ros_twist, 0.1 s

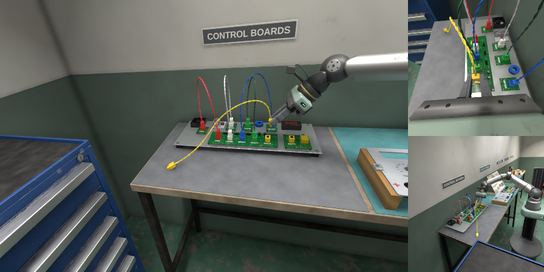R 349 -508 113, 69 1 -72, 1 -100 -1, 17. Base. Camera 384 162 438, 27 -83 -49, -96 -25 -10

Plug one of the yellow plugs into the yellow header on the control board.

twist: {linear: {x: 0.008, y: -0.007, z: -0.080}, angular: {x: -0.03, y: -0.05, z: 0.00}}
gripper: {position: 0.000}
cmd_vel: {linear: {x: 0.000, y: 0.000}, angular: {z: 0.00}}
